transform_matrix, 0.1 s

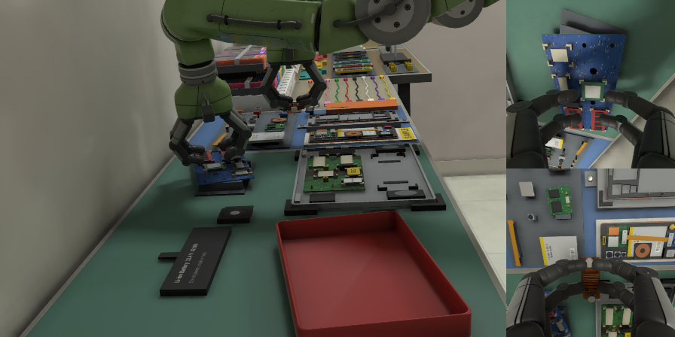R 484 -164 76, 0 -6 -100, -100 1 0, 6, tips 18 -12 130, 18 10 130, -18 16 130, -18 -16 130. L 619 16 33, -2 -24 -97, 97 23 -7, 34, tips 18 25 130, 18 -24 131, -18 -20 130, -18 20 129. Base. Camera 419 1044 324, 12 -95 -29, -99 -10 -8
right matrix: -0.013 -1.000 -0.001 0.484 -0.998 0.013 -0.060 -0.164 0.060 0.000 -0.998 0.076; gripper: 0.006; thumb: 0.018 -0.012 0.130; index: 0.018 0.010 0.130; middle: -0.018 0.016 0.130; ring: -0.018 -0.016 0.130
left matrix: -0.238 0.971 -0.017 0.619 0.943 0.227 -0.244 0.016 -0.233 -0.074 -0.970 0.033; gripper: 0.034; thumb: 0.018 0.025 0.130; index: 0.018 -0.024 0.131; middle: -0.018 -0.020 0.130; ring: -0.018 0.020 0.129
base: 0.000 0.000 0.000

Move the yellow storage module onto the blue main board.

right matrix: -0.013 -1.000 0.000 0.484 -0.998 0.013 -0.062 -0.164 0.062 0.000 -0.998 0.076; gripper: 0.000; thumb: 0.018 0.003 0.119; index: 0.018 -0.012 0.113; middle: -0.018 -0.007 0.116; ring: -0.018 0.008 0.115
left matrix: -0.203 0.979 -0.016 0.595 0.952 0.194 -0.237 0.021 -0.229 -0.063 -0.971 0.043; gripper: 0.037; thumb: 0.018 0.026 0.131; index: 0.018 -0.027 0.131; middle: -0.018 -0.026 0.130; ring: -0.018 0.026 0.130
